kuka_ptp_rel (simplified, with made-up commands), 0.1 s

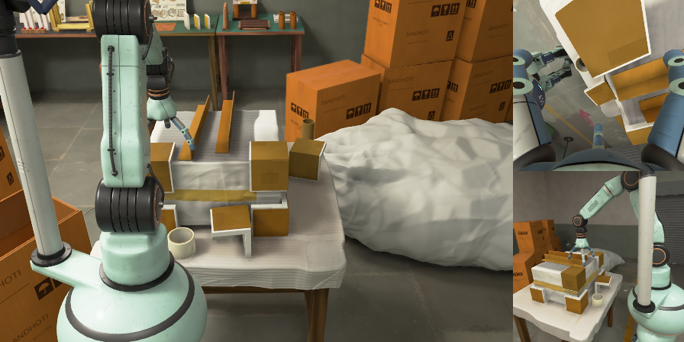R joints -26 12 113 -2 50 59, 381 189 207, 0 1 -100, 86 -51 0, 142, tips 0 -98 137, 84 48 138, -84 48 137. Torso joints 313. Base. Camera -614 -577 884, 76 36 -54, 42 -91 -1

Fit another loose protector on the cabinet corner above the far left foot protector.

PTP_REL {A1 2.01, A2 -1.65, A3 3.42, A4 -0.38, A5 -1.78, A6 -5.69}
